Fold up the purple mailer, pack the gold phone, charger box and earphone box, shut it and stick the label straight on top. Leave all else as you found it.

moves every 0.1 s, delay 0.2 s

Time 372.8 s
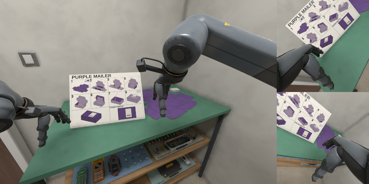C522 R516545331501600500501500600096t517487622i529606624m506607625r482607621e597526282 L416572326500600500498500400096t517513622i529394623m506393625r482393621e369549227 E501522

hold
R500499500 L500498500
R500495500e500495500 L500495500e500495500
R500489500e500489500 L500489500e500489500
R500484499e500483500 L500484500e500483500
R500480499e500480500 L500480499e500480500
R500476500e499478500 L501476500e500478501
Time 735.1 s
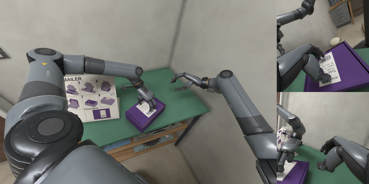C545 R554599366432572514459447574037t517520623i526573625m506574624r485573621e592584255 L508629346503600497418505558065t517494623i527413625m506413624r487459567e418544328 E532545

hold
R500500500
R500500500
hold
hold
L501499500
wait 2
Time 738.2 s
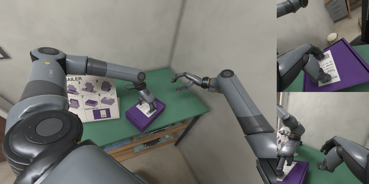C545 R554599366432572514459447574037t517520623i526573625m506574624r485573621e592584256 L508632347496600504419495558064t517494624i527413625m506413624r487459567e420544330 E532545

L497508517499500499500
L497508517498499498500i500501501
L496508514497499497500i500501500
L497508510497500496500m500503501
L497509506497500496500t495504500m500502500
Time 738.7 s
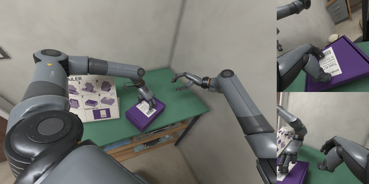C545 R554598366432572514459447574037t517520623i526573625m506574624r485573621e592584256 L508632352500600500419500558063t520491624i527412625m506411626r487459567e421546330 E532545

L497510505498500497500t493505500m500501499
L498510504t492506500
Lt491507500
Lt490509499m500499499
Lt489509499
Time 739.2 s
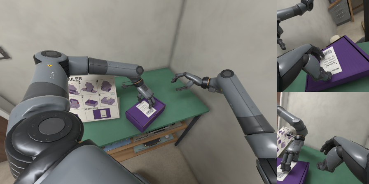C545 R554598366432572514459447574037t517520623i526573625m506574624r485573621e592584256 L508631353503600498418503557059t522489624i527413625m506413625r487459567e421547331 E532545

L498510505t489510499
L498506505t490512499i500497500m500497500
L498496504t491518498i501492500m500492500
L499488499499501499500t494518497i501492500
L501486487501501501500t502506500
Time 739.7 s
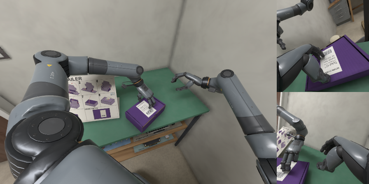C545 R554599366432572514459447574037t517520623i526573625m506574624r485573621e592584256 L507631354503600498418503558068t513497623i527412625m506411624r487459567e421547330 E532545

L502489476504502504500t507497501
L502492472505502506500t507493502e497485497
L502493473504501506500e497487497
L502494475504501506500
L502498476504502506500
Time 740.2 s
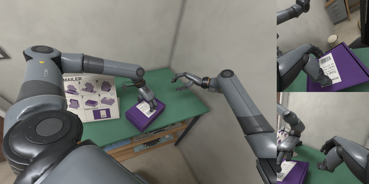C545 R554599366432572514459447574037t517520623i526573625m506574624r485573621e592584256 L508626344497600503420496560082t516504623i528405625m506405624r487459567e418542328 E532545

L503504479505502506500
L502512482505501506500
L502518488504501506500
L501518495504501505500
L498511502
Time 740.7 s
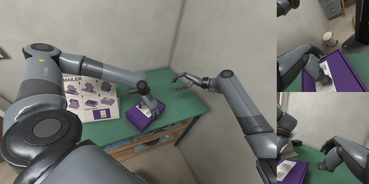C545 R554599366432572514459447574037t517520623i526573625m506574624r485573621e591584255 L508628333486598511422482560081t516503623i528405625m506405624r487459567e419540328 E532545

L495503506
L493500508
L493500508
L493501508
L494501508m500503500
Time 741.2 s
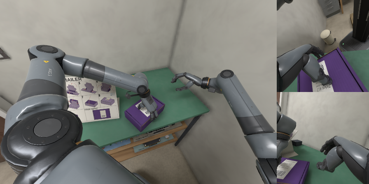C545 R554599366432572514459447574037t517520623i526573625m506574624r485573621e591584255 L507631335483597514424478561083t516503623i528404624m506402624r487459567e420542329 E532545

L494500507m500503501
L495500506m500503501
Lm500503501
L499500501
L499500501
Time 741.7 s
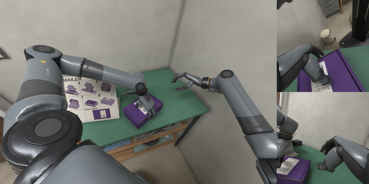C545 R554599366432572514459447574037t517520623i526573625m506574624r485573621e591584255 L504632338483598514424478561082t516503623i528404625m506404625r487459567e418542328 E532545

hold
L500499500
L503497497m500502500
L503491496499500499500
L499471496497499496500
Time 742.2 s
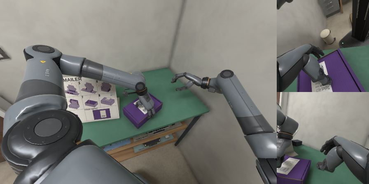C545 R554599366432572514459447574037t517520623i526573625m506574624r485573621e591584255 L504631338483597514424478561081t516503623i528404625m506405625r487459567e418542328 E532545

L492454497495498493500m500499499
L486452498494498492500
L484460498493498492500
L486471500493498492500m500499500
L490482501494498493500
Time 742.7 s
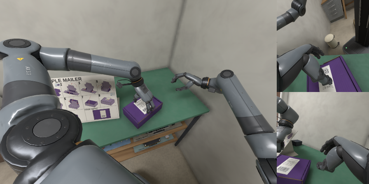C545 R554599366432572514459447574037t517520623i526573625m506574624r485573621e592584255 L501614337492599507420489560081t516503623i528404625m506405624r487459567e411535322 E532545

L495491501496499496500
hold
hold
hold
hold
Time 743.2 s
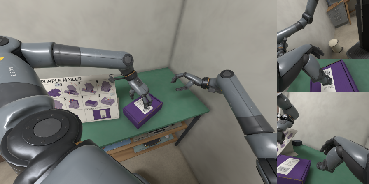C545 R554599366432572514459447574037t517520623i526573625m506574624r485573621e591584255 L497607336500600500419500558081t516503623i528404625m506405624r487459567e405531315 E532545

hold
L499501500
hold
hold
hold
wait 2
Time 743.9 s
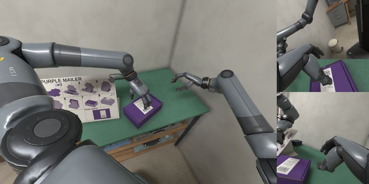C545 R554599366432572514459447574037t517520623i526573625m506574624r485573621e591584255 L497607336500600500419500558081t516503623i528404625m506405624r487459567e405531315 E532545

hold
hold
hold
hold
hold
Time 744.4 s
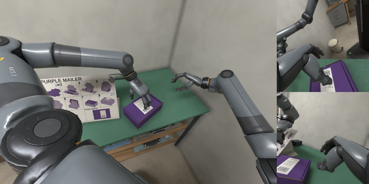C545 R554599366432572514459447574037t517520623i526573625m506574624r485573621e591584255 L497607336500600500419500558081t516503623i528404625m506405624r487459567e405531315 E532545

done
